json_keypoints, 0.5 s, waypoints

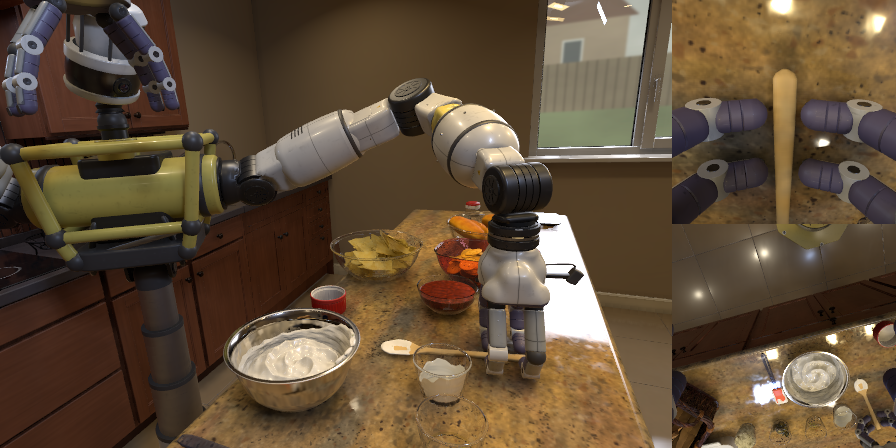R 449 128 523, 0 0 -100, -67 74 0, 202, tips 29 -117 235, 29 116 235, -29 116 235, -29 -116 235. L 627 823 -3, 0 0 -100, 92 -38 0, 27, tips 29 26 210, 29 -27 210, -29 -27 210, -29 27 210. Camera 1236 432 471, -96 12 -26, 15 99 -6
{"right": {"points": [448.9, 128.0, 643.3, 523.2, 45.7, 523.3, 374.8, 210.4, 523.4], "thumb": [29.5, -116.6, 234.6], "index": [29.5, 116.4, 234.7], "middle": [-29.5, 116.4, 234.7], "ring": [-29.5, -116.4, 234.7]}, "left": {"points": [626.5, 823.1, 117.3, 648.4, 814.4, -2.7, 605.0, 832.3, -2.8], "thumb": [29.5, 25.9, 210.3], "index": [29.5, -26.7, 210.3], "middle": [-29.5, -26.8, 210.1], "ring": [-29.5, 26.5, 210.1]}}

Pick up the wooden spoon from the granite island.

{"right": {"points": [449.3, 128.8, 643.3, 523.6, 46.5, 523.3, 375.1, 211.2, 523.3]}, "left": {"points": [626.0, 824.3, 117.9, 635.1, 820.4, -2.1, 616.6, 828.0, -2.1], "thumb": [29.5, 13.5, 204.5], "index": [29.5, -7.6, 201.3], "middle": [-29.5, -7.8, 201.2], "ring": [-29.5, 7.5, 201.4]}}
